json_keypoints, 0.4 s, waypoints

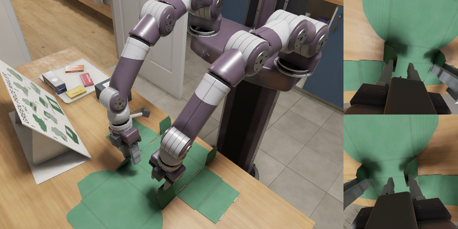R 577 -73 894, -1 24 -97, -1 -97 -24, 40. L 577 62 895, -1 -23 -97, 0 -97 23, 40. Base. Camera 930 385 1617, -56 -47 -68, -66 75 3
{"right": {"points": [578.5, -101.2, 1011.1, 577.5, -43.6, 901.6, 577.0, -102.0, 887.4]}, "left": {"points": [578.1, 89.0, 1011.7, 577.3, 32.3, 901.8, 577.3, 90.8, 888.0]}, "base": [0.0, 0.0, 0.000]}

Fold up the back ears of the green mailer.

{"right": {"points": [579.1, -89.7, 960.9, 578.6, -31.6, 851.7, 578.1, -89.9, 837.2]}, "left": {"points": [579.1, 77.9, 961.7, 578.4, 20.6, 852.1, 578.3, 78.9, 838.0]}, "base": [0.3, 0.4, 0.000]}
